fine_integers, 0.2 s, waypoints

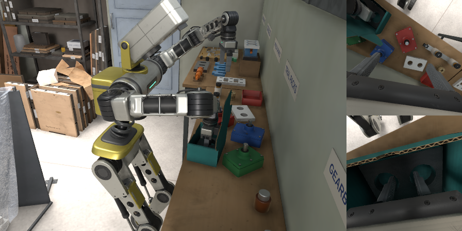R 354 48 26, 0 0 -100, 9 100 0, 42. L 371 289 336, 0 0 -100, -34 94 0, 110. Base. Camera 465 -952 718, -23 85 -47, 96 27 1
35363,4754,2640,1433,31371,-10,4234,37133,28863,33555,5363,-30937,52,11000,0,0,0

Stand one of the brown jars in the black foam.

35364,4739,6874,1291,31427,26,4234,37112,28853,33569,5343,-30911,61,11000,-1,1,1
